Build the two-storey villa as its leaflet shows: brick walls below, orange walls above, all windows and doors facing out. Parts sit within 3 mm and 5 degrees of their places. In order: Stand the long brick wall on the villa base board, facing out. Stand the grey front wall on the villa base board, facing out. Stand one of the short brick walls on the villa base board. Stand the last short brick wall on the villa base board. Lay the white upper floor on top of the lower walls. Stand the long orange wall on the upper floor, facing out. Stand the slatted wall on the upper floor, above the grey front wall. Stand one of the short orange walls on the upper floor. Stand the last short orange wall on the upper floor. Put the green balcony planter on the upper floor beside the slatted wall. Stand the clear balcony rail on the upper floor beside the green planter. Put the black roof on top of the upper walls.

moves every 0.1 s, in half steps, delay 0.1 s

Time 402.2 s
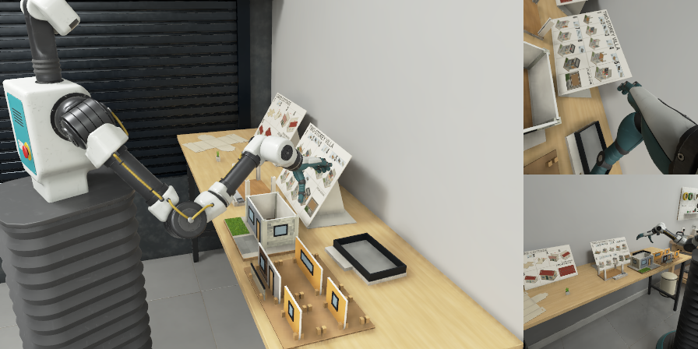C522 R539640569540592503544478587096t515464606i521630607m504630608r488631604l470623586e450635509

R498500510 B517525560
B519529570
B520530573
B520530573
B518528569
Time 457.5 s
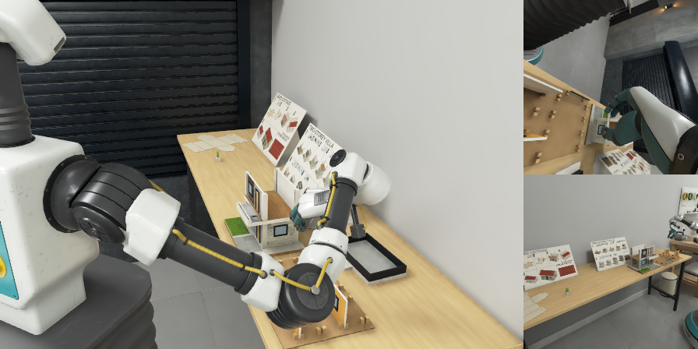C522 R531632495500582557401493509026t515526625i523567625m507568625r490540566l478539559e515615405

hold
R497500500
R495510491499496499500
R489524483500490497500
R482546470499480496500
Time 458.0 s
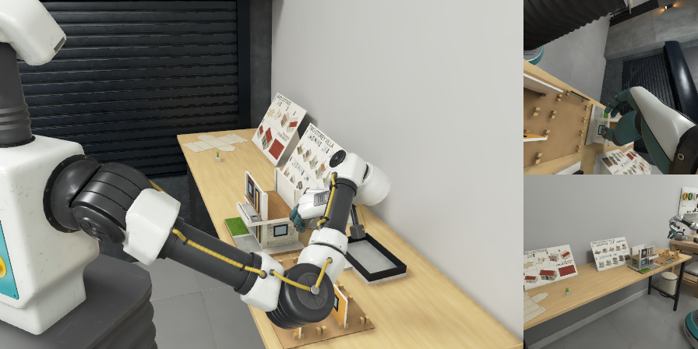C522 R530634495499582557401494508026t515526625i523567625m507568625r490540566l478539559e515615405

R476566457500474494500
R473574448499470496500
R472574444500468497500
R469570444501468499500
R469566444501470499500
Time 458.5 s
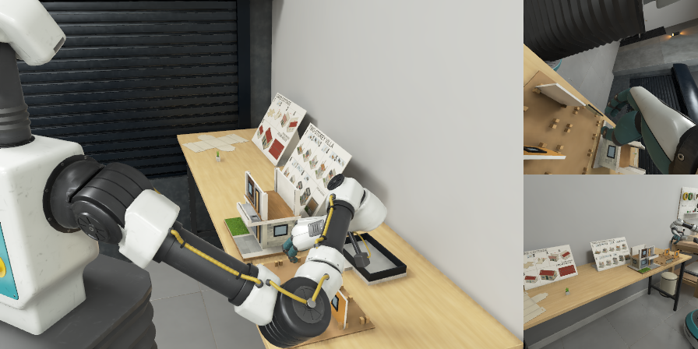C522 R525650484490583555401497486026t515526625i523567625m507568625r490540566l478539559e513619398

R474550453500476500500
R480532467501482501500
R488512484
R494502494
hold
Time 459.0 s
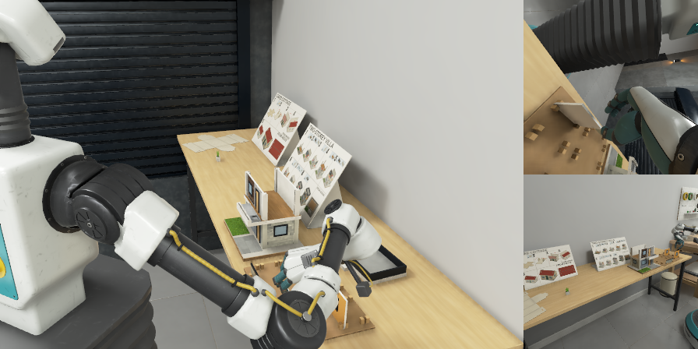C522 R519661474479582554405497468026t515526625i523567625m507568625r490540566l478539559e510621392

hold
R497520500
R497540500
R497544500
R499530501499500499500
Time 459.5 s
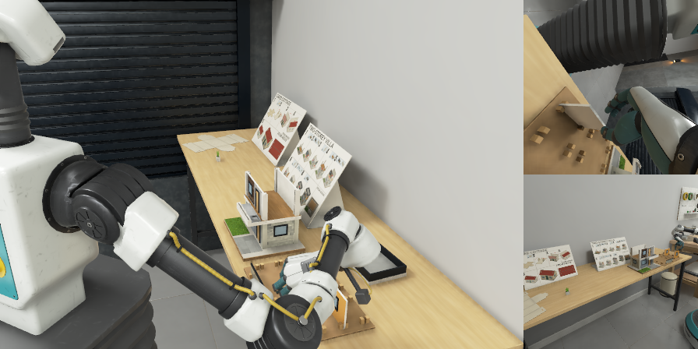C522 R519667474479582554405497468026t515526625i523567625m507568625r490540566l478539559e509623393

R500520500
R497514500t500506500i500495500m500495500
R497508500
Rt500505500i500495500m500495500
R500500500t500505500i500495500m500495500
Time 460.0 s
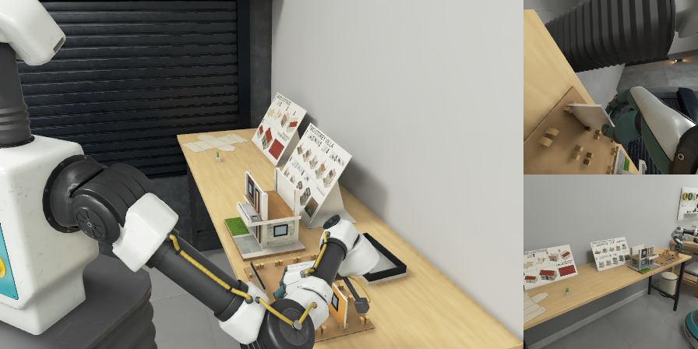C522 R519672474480582554405497468017t515531625i524563625m507563625r490540566l478539559e506626395

Rt500505500i500495500m500495500
R497500500t500505500i500495500m500495500
Rt500505500i500495500m500495500
R497500500t500505500i500495500m500495500
Rt500500499i500499500m500495500
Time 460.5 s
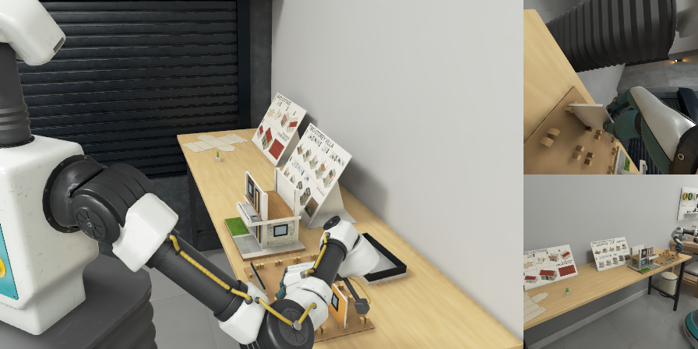C522 R519672474480582554405497468004t515537625i524557626m507556625r490540566l478539559e506627395

Rt501505498i499497499m499498499
Rt502512496i499494498m499497498r500500498l501500499
Rt502518494i499492497m499495497r500500497l501500497
Rt502519494i498491497m500494497r500500497
Rr500500497l501500497
R499490501t502517494i498490496r500500497
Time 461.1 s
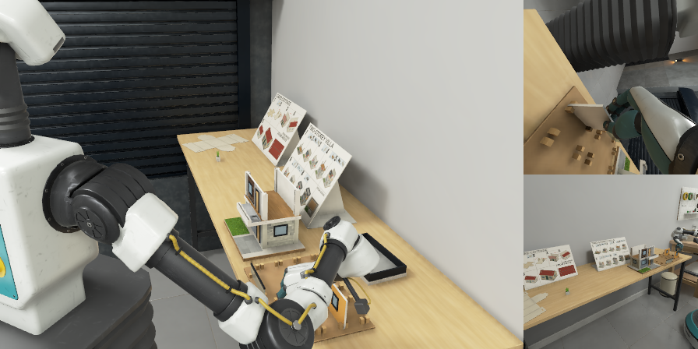C522 R519672474480582554405497468001t515539624i524556626m506554625r490540563l479539557e506627395

R500472503r500500497l501501498
R501442504m499493496r500500497l500500498
R503410503
R503392506501502499500r500501497l500500498
R504386513500506497500
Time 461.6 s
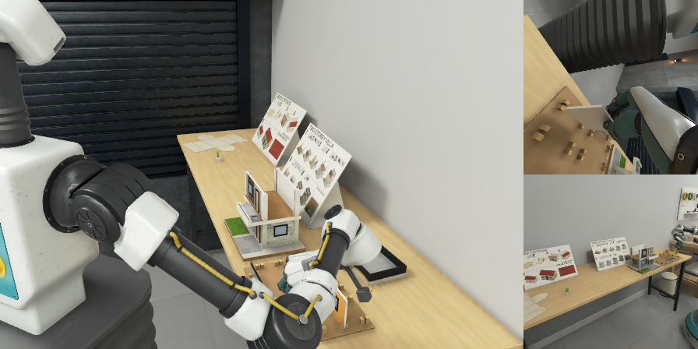C522 R520663474480582553405498468001t514539625i525555626m507555625r490540559l479539554e510622393

R511404529499516496500
R521436551500528494500i497491497m499492496r500501499l500501499
R532472569500536494500
R535494577500538494500
R532504580500538494500t503516494r499502499l500501499
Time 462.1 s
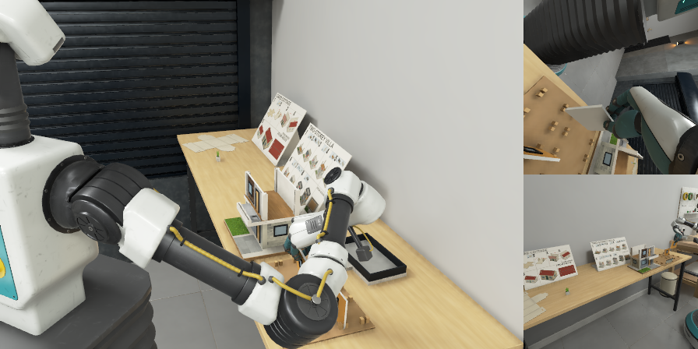C522 R525643483493583555401501485001t514539625i524555626m507555625r490541557l478540552e515615396

R528504581500540494500
R524502580500540494500
R519498581500540497500
R515494582501540499500
R511490587500542500500
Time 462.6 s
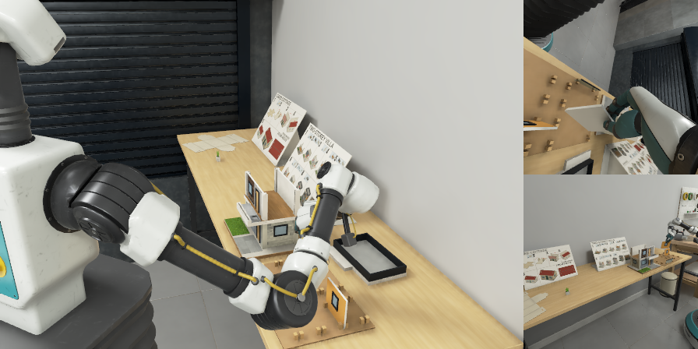C522 R534644503514583554402504518001t514539625i523555626m507555625r490543556l478541551e508624414

R504484588500542500500
R497478589501540501500
R489470590501540501500
R482462592501540501500
R474452594503540503500
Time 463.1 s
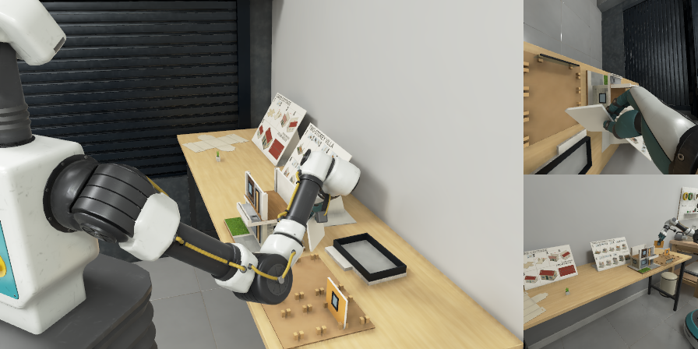C522 R536640525530584546414503551001t514539625i523555626m507555625r490543556l478541551e498627436

R468446591503538503500
R460438588504536502500
R453430584506534500500
R449426577506532500500
R446422568506530500500
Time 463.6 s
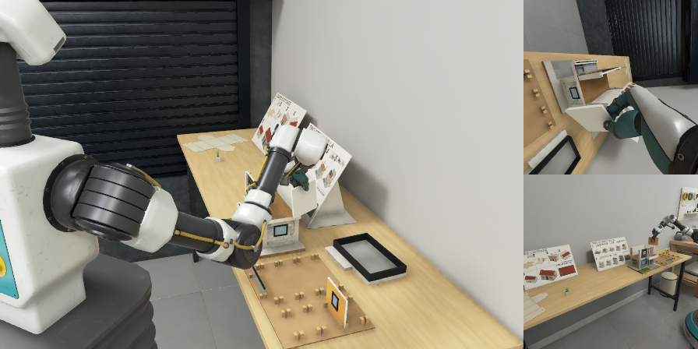C522 R529627548541584537435499576001t514539625i523555626m507555625r490543556l478541551e483621459

R451432555507524499500
R461446537506516497500
R475466521504510499500
hold
hold
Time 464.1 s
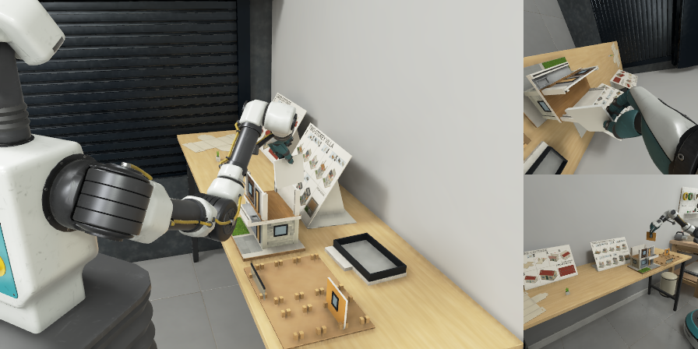C522 R519613561547582532450495586001t514539625i523555626m507555625r490543556l478541551e471613471

hold
R496496498
hold
R493494498
hold
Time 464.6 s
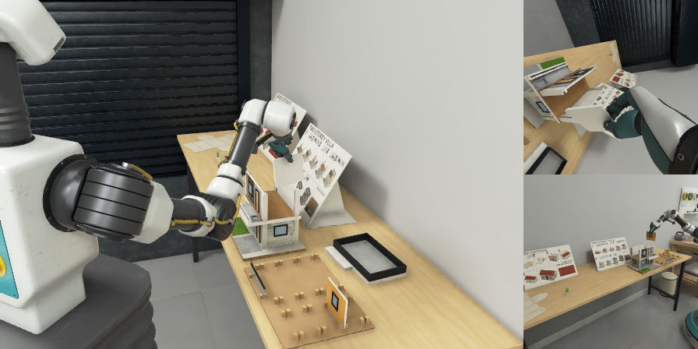C522 R519612561547582532450495587001t514539625i523555626m507555625r490543556l478541551e471613471

hold
hold
B501502499
B504508497
Rm498491495l500501500 B510517494
B516527490
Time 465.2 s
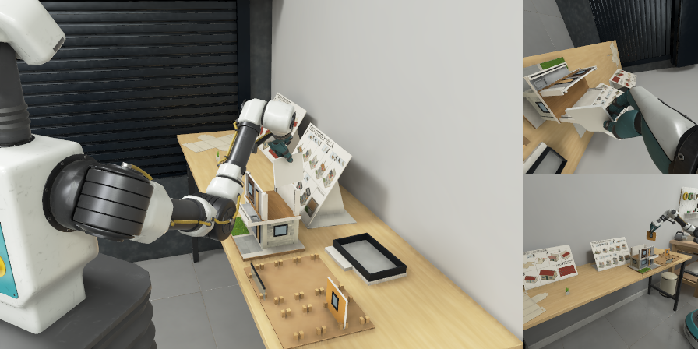C522 R519612561547582532451494587001t514539625i523555626m507555625r490543556l478541551e470613472

R490498507 B521536487
B525544484
B529550482
B533555480
B535558478
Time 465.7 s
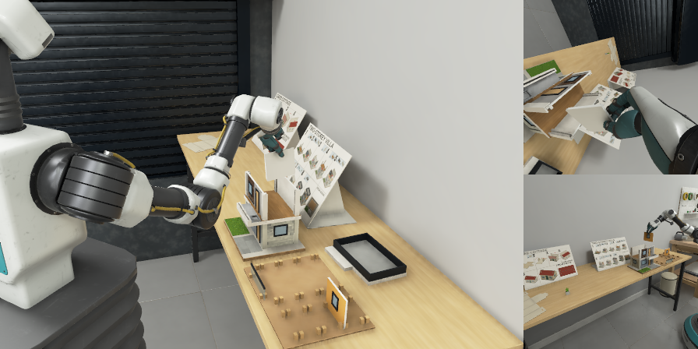C522 R512612574549582530455495589001t514539625i523555626m505555625r490543556l478542551e460613487

B536561477
B537562477
B536561478
B535559478
B533555479
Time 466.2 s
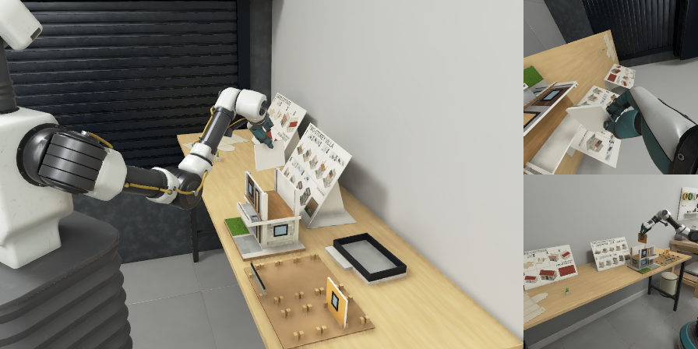C522 R504612594551582526462495592001t514539625i523555626m505555625r490543556l478542551e446613512

B530549482
B525543485
B520536487
B516528490
Rm500492496 B511518493
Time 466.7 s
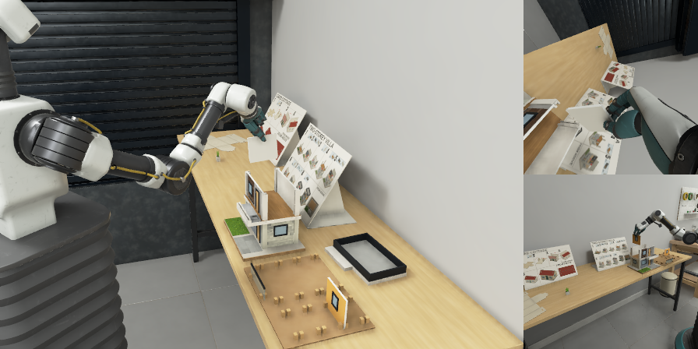C522 R499612612553582522468495595001t514539625i523555626m505555625r490543556l478542551e435614532

B505508497
hold
hold
hold
hold
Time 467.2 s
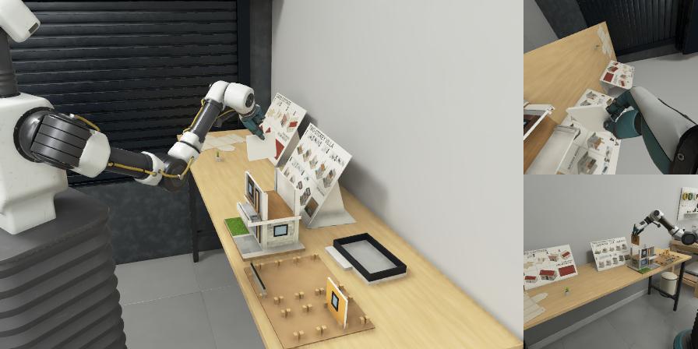C522 R498612614553582522469495595001t514539625i523555626m505555625r490543556l478542551e434614536

hold
hold
hold
hold
hold
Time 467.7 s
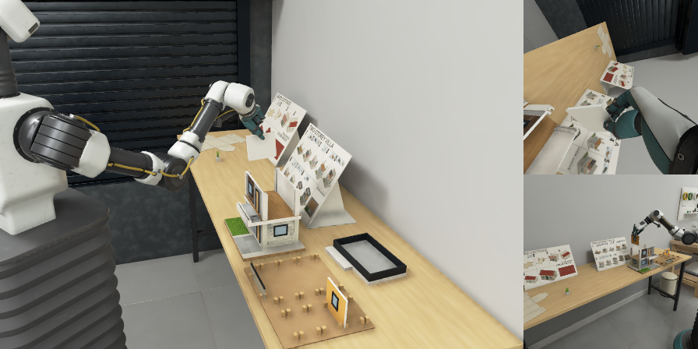C522 R498612615553582522469495595001t514539625i523555626m506555625r490543556l478542551e433613536

hold
R500508494504502504500
R503522492505502509500
R507532487507502510500
R506530489507502510500t502516494
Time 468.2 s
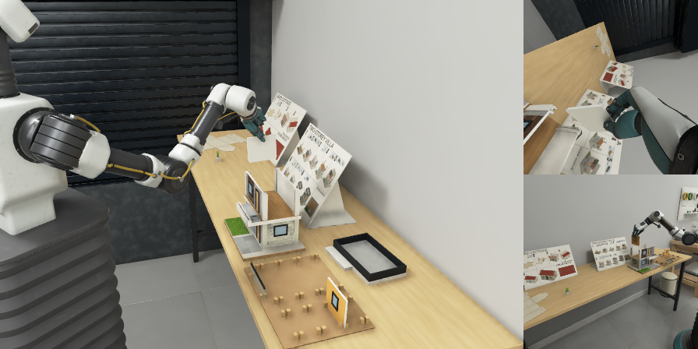C522 R499615613551583523470492595001t514539625i523555626m506555625r490543556l478542551e434615535

R502520490
hold
hold
hold
hold
